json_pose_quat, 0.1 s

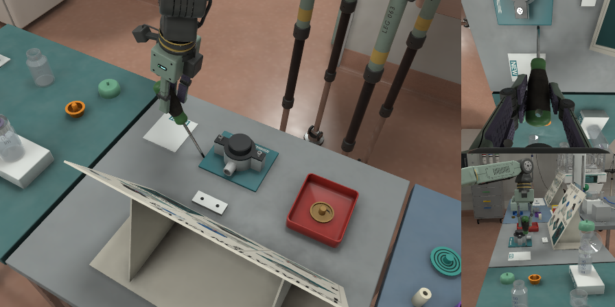R 747 32 149, 6 -19 -98, 94 33 -1, 32. Camera 1087 561 734, -44 -46 -77, -74 68 2
{"arm": {"position": [0.747, 0.032, 0.149], "rotation": [0.078, 0.576, 0.812, -0.059], "gripper": 0.032}}

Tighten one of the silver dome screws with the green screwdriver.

{"arm": {"position": [0.737, 0.062, 0.157], "rotation": [0.041, 0.578, 0.814, -0.030], "gripper": 0.027}}
